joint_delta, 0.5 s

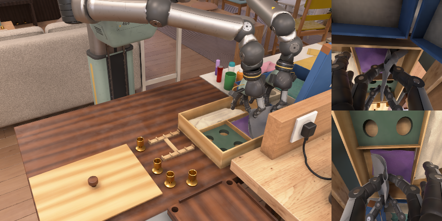R joints 99 -22 -134 30 -56 42 -15, 687 110 905, 11 14 -98, -99 15 -9, 1, tips 0 -11 146, 23 80 144, 0 7 147, -23 81 144. L joints 102 21 -126 56 -56 36 -56, 708 196 899, 5 -26 -96, 98 -16 10, 0, tips 0 11 146, 23 -80 144, 0 -7 148, -23 -80 144. Torso joints 698. Base. Camera 1165 -716 1505, -63 54 -55, 65 76 0

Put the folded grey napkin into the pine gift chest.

R498520531531495473498499t500509497i500500500m500487494r500500500 L497496495503492500502499t500490496i500501501m500512495r500500500 B500500500
